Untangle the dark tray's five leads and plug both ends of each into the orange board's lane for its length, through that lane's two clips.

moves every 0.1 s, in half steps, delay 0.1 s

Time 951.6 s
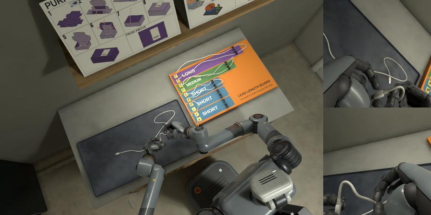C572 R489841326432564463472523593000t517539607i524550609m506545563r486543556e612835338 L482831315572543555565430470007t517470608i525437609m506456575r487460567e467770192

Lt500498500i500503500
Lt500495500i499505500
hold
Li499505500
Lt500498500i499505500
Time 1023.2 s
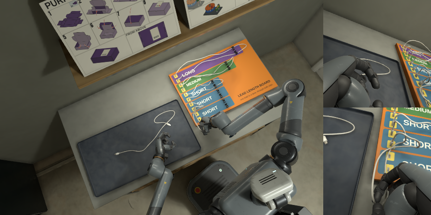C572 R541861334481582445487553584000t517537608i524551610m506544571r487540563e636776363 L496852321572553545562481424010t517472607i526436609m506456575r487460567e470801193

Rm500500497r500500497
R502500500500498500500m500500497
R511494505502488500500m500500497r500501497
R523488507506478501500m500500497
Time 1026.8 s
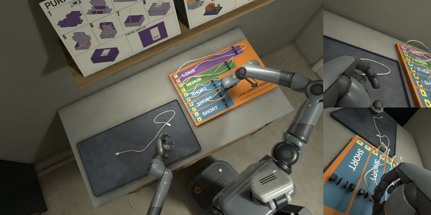C572 R577854397500600501404500473000t517537608i524551610m506545564r486543556e652759354 L496852321572553545562481424010t517472607i526436609m506456575r487460567e470801193

R517522523
R514518520
R510512511
hold
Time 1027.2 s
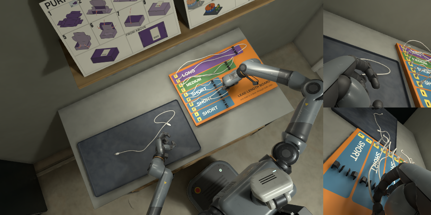C572 R580858402500600501404500473000t517537608i524551610m506545564r486543556e650760355 L496852321572553545562481424010t517472607i526436609m506456575r487460567e470801193

hold
hold
R501510496
R504518493
R501520494
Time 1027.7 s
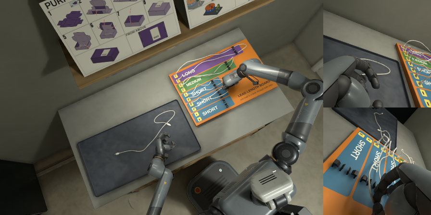C572 R581859401500600501404500473000t517537608i524551610m506545564r486543556e649761356 L496852321572553545562481424010t517472607i526436609m506456575r487460567e470801193

R499520498
R498520500
R500518500
R500510500
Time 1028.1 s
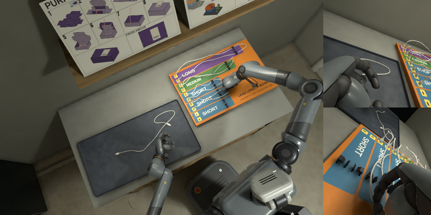C572 R581864401500600501404500473000t517537608i524551610m506545564r486543556e648763357 L496852321572553545562481424010t517472607i526436609m506456575r487460567e470801193

hold
hold
R500506500
R498510500
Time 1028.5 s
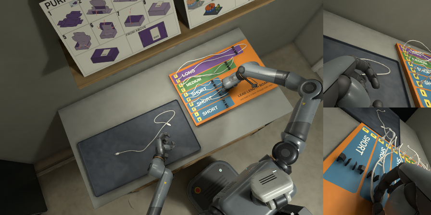C572 R581865401500600501404500473000t517537608i524551610m506545564r486543556e648763357 L496852321572553545562481424010t517472607i526436609m506456575r487460567e470801193

R498512500e501514502
R498510500e506518501
R500508500e501512502
R500504500e498502501
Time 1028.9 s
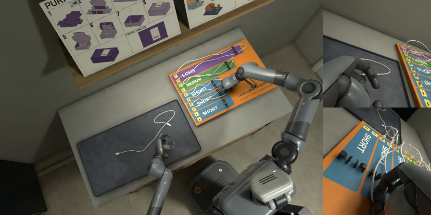C572 R580867401500600501404500473000t517537608i524551610m506545564r486543556e648766357 L496852321572553545562481424010t517472607i526436609m506456575r487460567e470800193

hold
hold
R500504500501500494500
R500502500505500487500
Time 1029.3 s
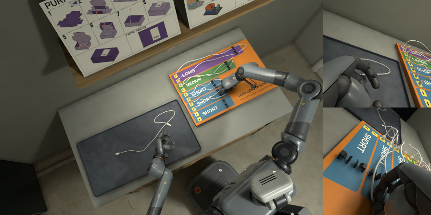C572 R580867401500600501404501473000t518537608i524551610m506545564r486543556e648766357 L496852321572553545562481424010t517472607i526436609m506456575r487460567e470801193

R500502498509500480500
R499502498512500476500
R500502498511500480500
R500502498508500485500
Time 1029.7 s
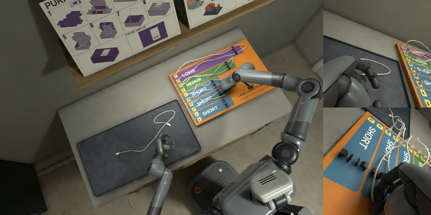C572 R580867400515599508405517473000t518537608i524551610m506545564r486543556e646763358 L496852321572553545562481424010t517472607i526436609m506456575r487460567e470801193

R503504497
hold
hold
R502504500
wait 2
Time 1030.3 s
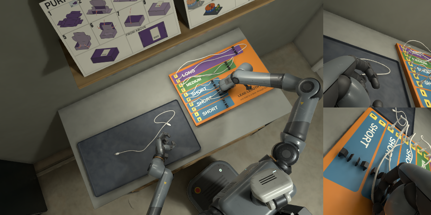C572 R580867400519598510406521474000t517537608i524551610m506545564r486543556e645761358 L496852321572553545562481424010t517472607i526436609m506456575r487460567e470801193

R501506506
R497506512
R494506517
R494506517
hold
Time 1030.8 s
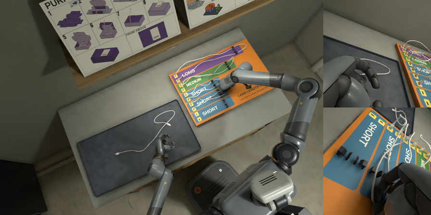C572 R580867402519598510406521474000t517537608i524551610m506545564r486543556e644762358 L496852320572553545562481424010t517472607i526436609m506456575r487460567e470801193

R499506506
hold
hold
R500506502504500493500
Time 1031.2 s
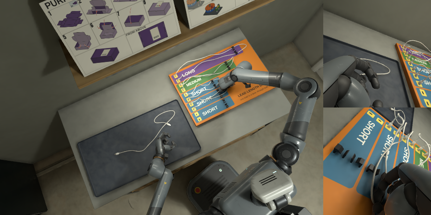C572 R579867403519598510406521474000t517537608i524551610m506545564r486543556e643763359 L496852321572553545562481424010t517472607i526436609m506456575r487460567e470801193

R500506502508500485500e481484504
R498508500509500480500
R499510498510500476500
R499510496509500480500
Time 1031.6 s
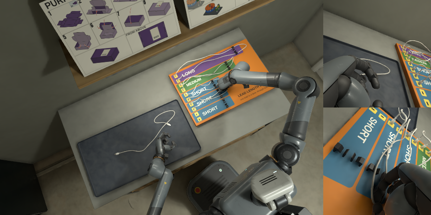C572 R579866403527595514408530475000t517537608i524551610m506545564r486543556e640760359 L496852321572553545562481424010t517472607i526436609m506456575r487460567e470801193

R499512496508500483500
hold
hold
hold
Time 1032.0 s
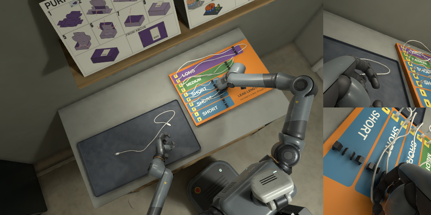C572 R579866404535592518411539477000t517536609i524550610m506545564r486543556e638758360 L496852321572553545562481424010t517472607i526436609m506456575r487460567e470801193

R502514492498498501500
R504512493494498509500
R504510491490498516500
R507506489486500523500
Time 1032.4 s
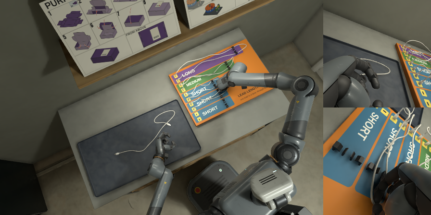C572 R579866404530594516409534475000t517536609i524550610m506545564r486543556e640759359 L496852321572553545562481424010t517472607i526436609m506456575r487460567e470801193

R507506489485500527500
R504504491486498525500
R503502495489498520500
R502500499492500515500
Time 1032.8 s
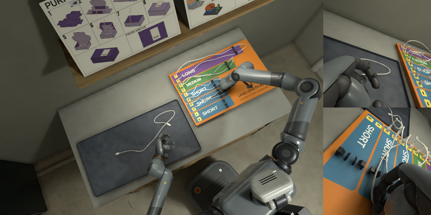C572 R579867401512599506405513473000t517536609i524550610m506545564r486543556e645764358 L496852321572553545562481424010t517472607i526436609m506456575r487460567e470801193

R500500498496500509500
R502500499
R500500500
hold
